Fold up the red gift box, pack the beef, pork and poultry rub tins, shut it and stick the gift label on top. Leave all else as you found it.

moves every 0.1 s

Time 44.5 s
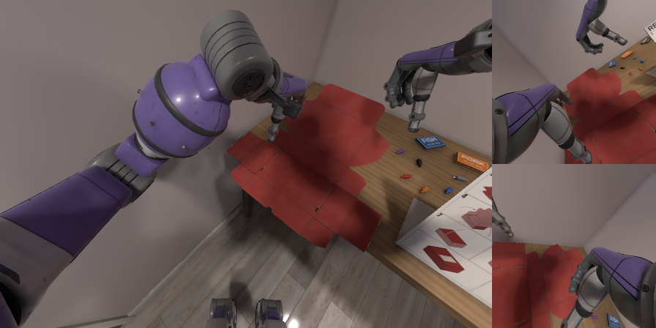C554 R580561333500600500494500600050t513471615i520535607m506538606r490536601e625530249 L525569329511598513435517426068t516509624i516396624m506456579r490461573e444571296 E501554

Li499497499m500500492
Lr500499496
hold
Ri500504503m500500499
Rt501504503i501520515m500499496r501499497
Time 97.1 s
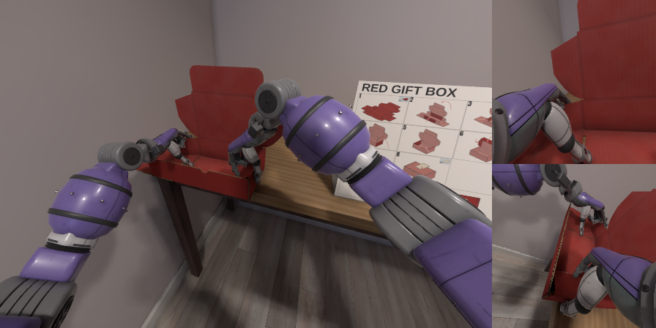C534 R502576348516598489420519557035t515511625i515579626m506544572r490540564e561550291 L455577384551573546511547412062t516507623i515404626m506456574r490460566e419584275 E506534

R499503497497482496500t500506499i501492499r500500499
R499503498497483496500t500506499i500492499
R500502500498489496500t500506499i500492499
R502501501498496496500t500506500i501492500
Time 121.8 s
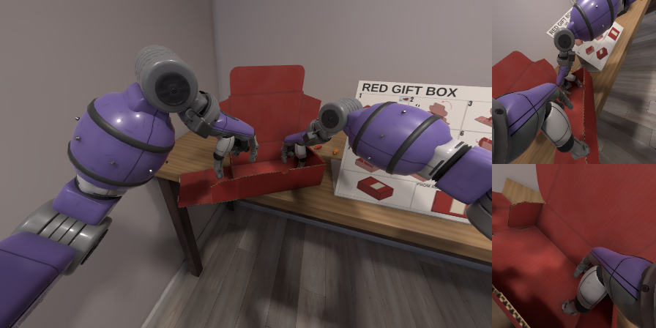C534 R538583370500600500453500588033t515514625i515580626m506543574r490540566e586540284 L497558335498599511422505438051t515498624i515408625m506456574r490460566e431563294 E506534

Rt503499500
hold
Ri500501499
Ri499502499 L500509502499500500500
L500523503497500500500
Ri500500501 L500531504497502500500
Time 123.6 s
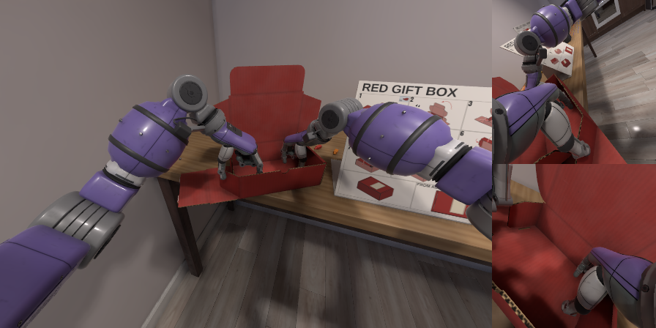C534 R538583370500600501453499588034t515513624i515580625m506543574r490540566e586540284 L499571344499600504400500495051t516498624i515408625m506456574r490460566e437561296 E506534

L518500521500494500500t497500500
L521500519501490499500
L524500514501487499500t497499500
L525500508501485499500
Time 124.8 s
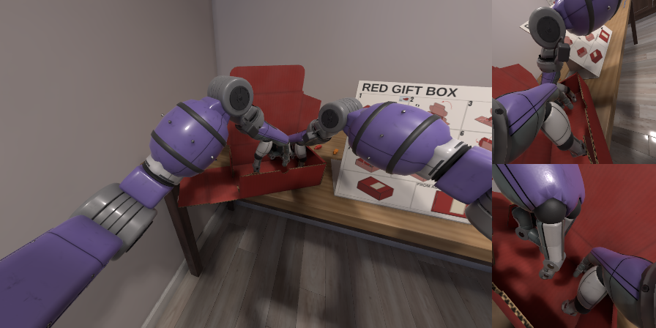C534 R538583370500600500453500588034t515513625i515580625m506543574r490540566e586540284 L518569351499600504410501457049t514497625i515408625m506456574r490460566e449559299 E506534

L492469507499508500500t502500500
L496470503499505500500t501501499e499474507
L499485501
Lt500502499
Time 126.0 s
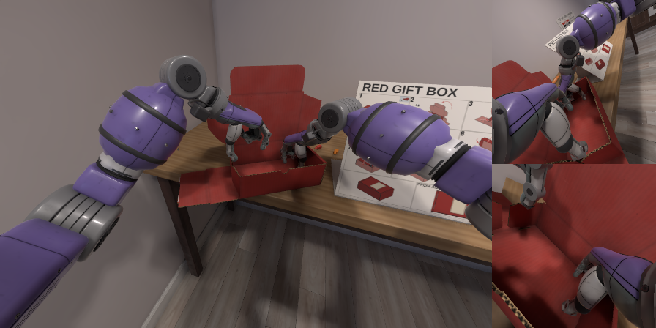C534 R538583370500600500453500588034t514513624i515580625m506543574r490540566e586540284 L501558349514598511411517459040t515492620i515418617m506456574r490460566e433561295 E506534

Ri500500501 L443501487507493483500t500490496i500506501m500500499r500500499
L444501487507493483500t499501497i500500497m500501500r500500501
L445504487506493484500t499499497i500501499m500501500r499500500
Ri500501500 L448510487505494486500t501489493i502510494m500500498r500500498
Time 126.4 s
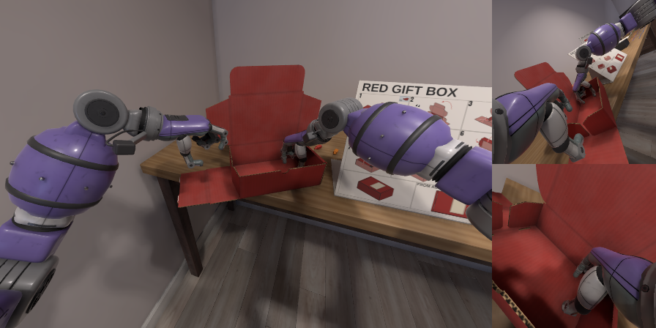C534 R538583370499600501453499588033t515513624i515580626m506543574r490540566e586540284 L478559344536590524423543453031t515486612i516422611m506457574r490460566e412574277 E506534

L457524487503496492500t500500496i500499497m500499500r500501500
L467538488501499497500t500499500i500501499m500499500r501500500
L473547489t500504498i499495498m500500501r500500501
L478547491t500502498i499497499m500500501
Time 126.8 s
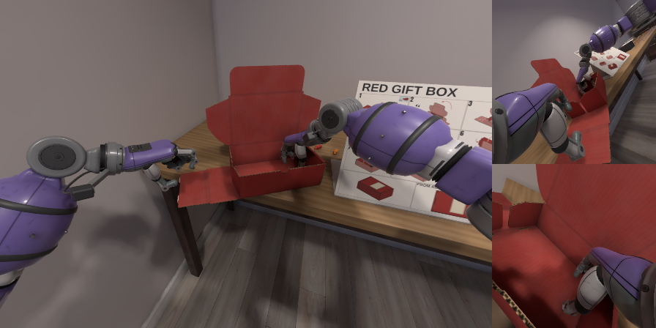C534 R538583370499600501453499588033t515513624i515580625m506543574r490540566e586540284 L463572339542586529428551452027t516482609i516424609m506456574r490460566e403583258 E506534

Rt503499501 L489546495i500497499
L502540500
L515527505t500501500e514513497
L524511507
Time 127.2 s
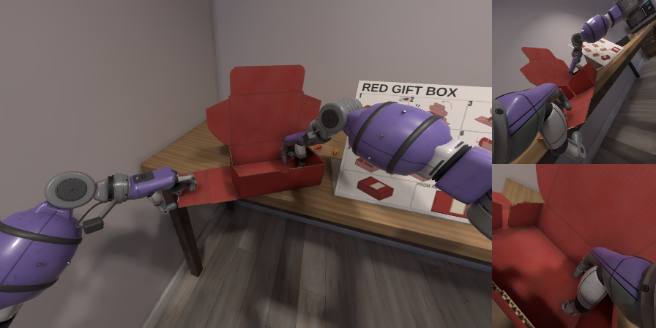C534 R538583370500600500453500588033t515514625i515580626m506543574r490540566e586540284 L462588338542586528428550452030t516484607i516421608m506456574r490460566e405590251 E506534

Rt502499500 L522496506
L513484504499499501500
Rt502498500 L507475505499499502500
L506469507499500502500
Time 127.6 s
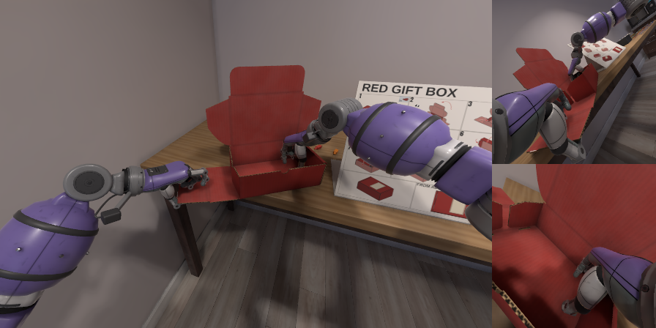C534 R538583370500600500453499588033t515513624i515580625m506543574r490540566e586540285 L469583340540587528428549451031t516485607i516421608m506456574r490460566e408588257 E506534

L508466510499500502500
L511465512498500502500
Ri500501499 L514465514498500502500
L518467514498500502500
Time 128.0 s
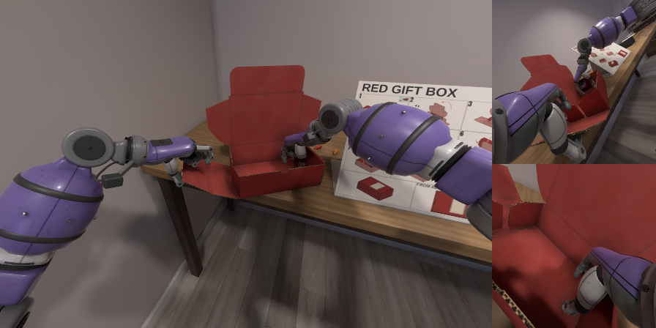C534 R538583370500600500453499588034t515513624i515580625m506543574r490540566e586540284 L473568344538589526426545450031t516485607i516421608m506456574r490460566e409581270 E506534

Ri500501500 L524471513498500503500t500499500
L529473512498500504500
L533478512496500507500
Ri500499500 L535483512494500509500
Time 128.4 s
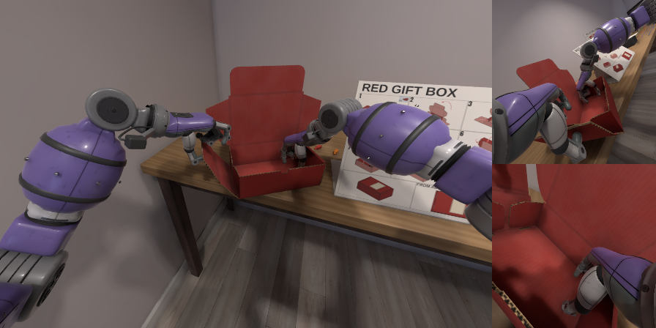C534 R538583370500600500453500588034t515513624i515581625m506543574r490540566e586540285 L484557349531592522423538448030t516484607i516421608m506456574r490460566e418571284 E506534

L538487512493500510500
L535492510494500510500
Rt503499500 L513498503498500504500
Ri500499501 L486504496503500496500
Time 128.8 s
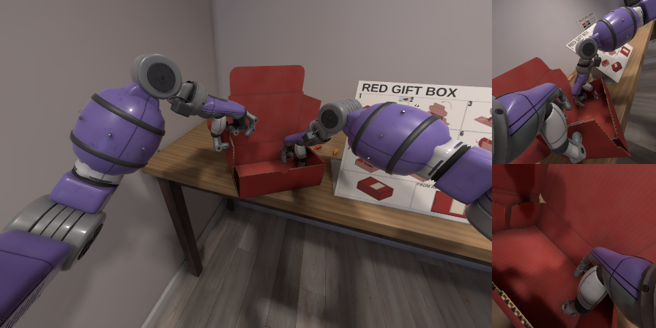C534 R538583370500600500453500588034t515513624i515581625m506543574r490540566e585540284 L496553352520597514419525446030t516484607i516421608m506456574r490460566e428562294 E506534

L462508491506500491500t500500499
L452510488507500489500
Rt502499501 L449511487506500490500
L453511488505500493500e470520465
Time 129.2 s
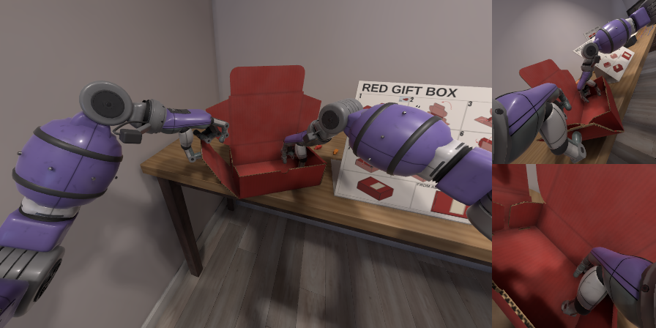C534 R538583370499600501453499588034t515513624i515580626m506543574r490540566e586540284 L479557347533591523424540449030t516484607i516421608m506456574r490460566e413572281 E506534

L469508493t500501500
hold
hold
Ri501500499
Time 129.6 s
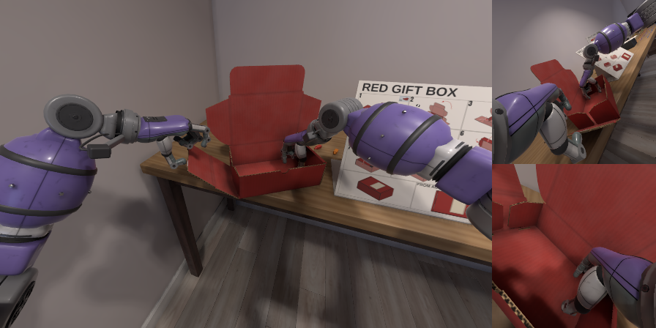C534 R538583370499600501453499588034t515513625i515580626m506543574r490540566e586540284 L471558345536590525425544450030t516485607i516421608m506456574r490460566e409575275 E506534

hold
Lt500502504i499497505
Lt503508512i498489514
Rt501499500i499500500 Lt500517516i499479516
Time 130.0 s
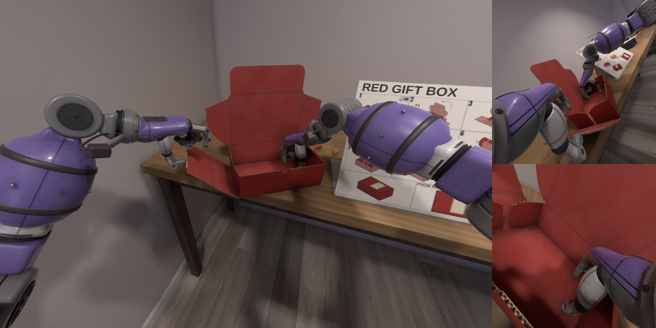C534 R538583370500600500453500588033t515513625i516580625m506543574r490540566e586540285 L471558345536590525425544450037t516488612i515416615m506456574r490460566e409574275 E506534

Lt500522512i501478509
L502503501t500516505i501487502
L501502501500500499500i501495499
Ri500501501 Lt500503499
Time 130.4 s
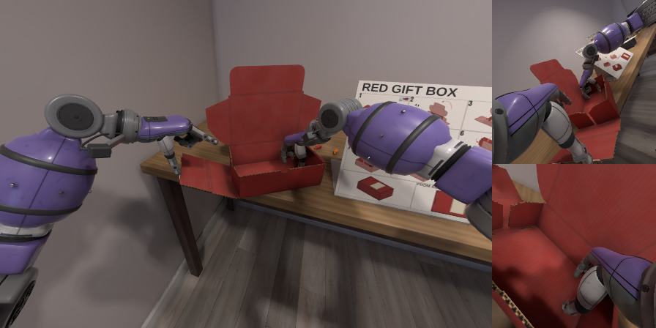C534 R538583370500600500453500588033t515513624i515580625m506543574r490540566e586540285 L471558345536590525425544450070t515511623i515395624m506456574r490460566e409575275 E506534

Rt502499501
hold
hold
hold
Rt502498500 L497501500t500498501i500501500
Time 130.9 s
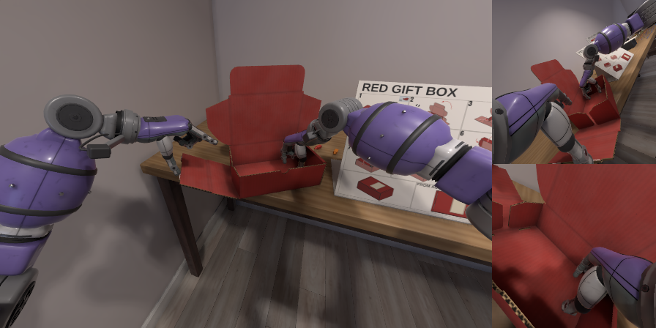C534 R538583370500600500453499588033t515514625i515580626m506543574r490540566e586540284 L471558345536590525425544450071t515512623i515396624m506456574r490460566e409575275 E506534

L480501493501500499500t500489502i500506501
L461502486501500497500t500490502i500511501
L452502482502500497500i500508500
L454504482502500497500t500497500
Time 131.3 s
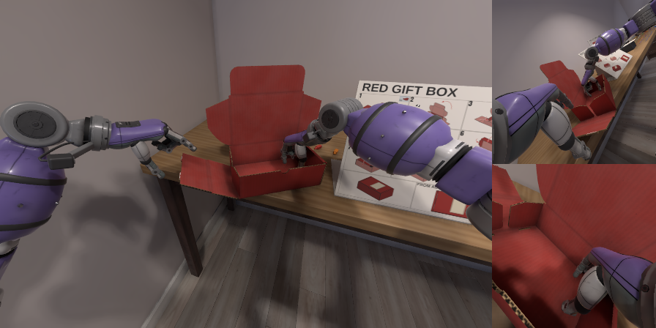C534 R538583370499600501453499588033t515513624i515579626m506543574r490540566e586540284 L458559340539588527427548451055t515502625i515408626m506456574r490460566e401576266 E506534

Ri499502499 L465513486t500498499
L480524492500501499500t500497500
L496532498500501499500t500499500i500502500
L506533502t500491501i500510500m500500498r500500499
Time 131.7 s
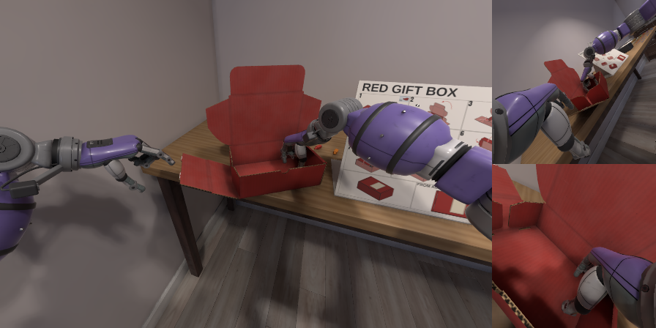C534 R538583370500600500453500588034t515513624i514581625m506543574r490540566e586540284 L448567336542586528428550452052t515499625i515409626m506456574r490460566e399581255 E506534

Ri501499500 L507522502t500497500i500502500m500500499r500500501
L503509501t500500499i500497500m500500501
Ri501499501 Lm500500501r500500501
L500500501
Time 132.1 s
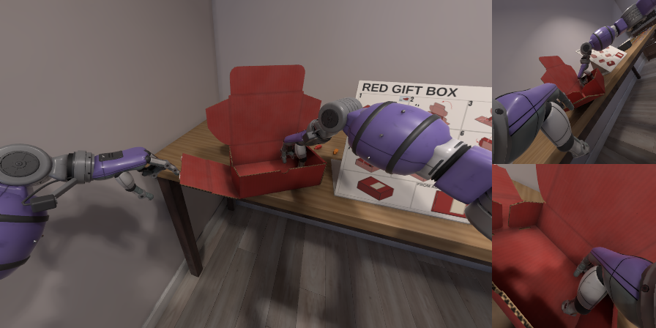C534 R538583370500600500453500588034t515513624i515581625m506543574r490540566e586540285 L450573336542586528428550452049t516497624i515410626m506456574r490460566e400584254 E506534

Ri500499501
hold
L507498503
L519494506
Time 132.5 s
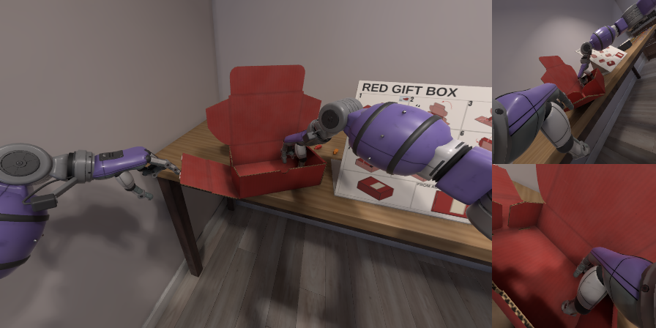C534 R538583370499600501453499588034t515513624i515580626m506543574r490540566e586540284 L451572337542586528428550452050t515498624i515409626m506456574r490460566e400583254 E506534

L528489508e511500517
L530483508501499499500i500499500
L529479507
Rt501499500i500500499 L528477507501500498500
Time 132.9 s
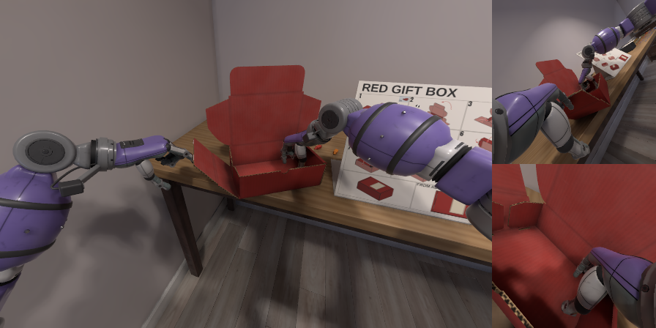C534 R538583370499600501453499588034t515513624i515580626m506543574r490540566e586540284 L463566340542586529429551452050t515498624i515409626m506456574r490460566e405582262 E506534

L528480507501500498500i500499499
Rt501500500 L529485505502498498500
L531490502502496498500
L531495500502494497500
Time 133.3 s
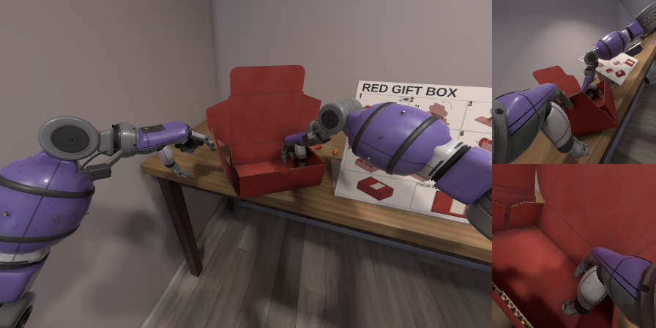C534 R538583370500600500453500588034t515513624i515581625m506543574r490540566e586540284 L475559342543584532431554451050t515498624i515409625m506456574r490460566e410581269 E506534

L532498498502493497500
Rt502500501i501499501 L533500498502493498500i500499500
L531501500500493498500
Ri501498501 L528503504498493497500e525510508
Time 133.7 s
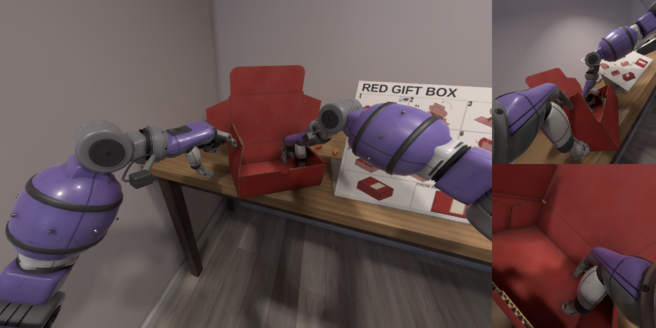C534 R538583370500600500453499588034t515513624i515581625m506543574r490540566e586540284 L488558341543582538439557445050t515498624i515409625m506456574r490460566e417585272 E506534

L523507509495493497500
L516511514491494497500
L510513518488494497500
Ri500498500 L508515519486495498500i500498501
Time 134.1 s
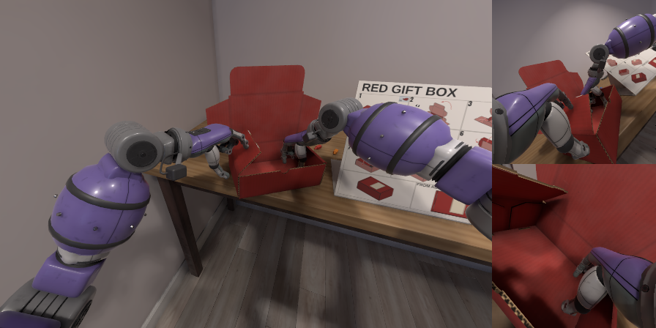C534 R538583370500600501453499588034t515513625i515580626m506543574r490540566e586540284 L496561346543584532447553433051t515498624i515408625m506456574r490460566e426586276 E506534

Rt501500500 L509515517486495501500
L509516512487496507500
Ri500498499 L508515507489497512500i500501500
L506513504491496515500i500501500
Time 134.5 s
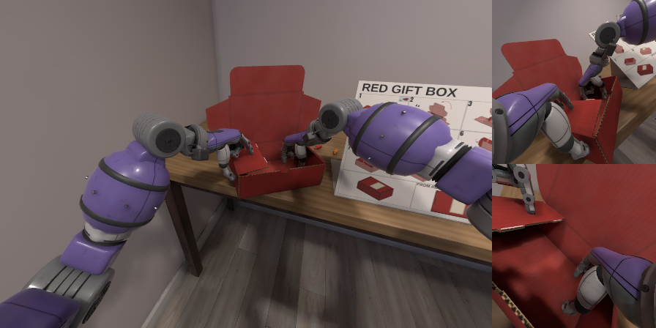C534 R538583370500600501453499588034t515513624i515580626m506543574r490540566e586540284 L499568350535592518448535422051t515498624i515407626m506456574r490460566e431582283 E506534

L504511504491494516500
L502509505491492515500
Ri500501500 L501507505493493511500
L500504504496496506500i499501499
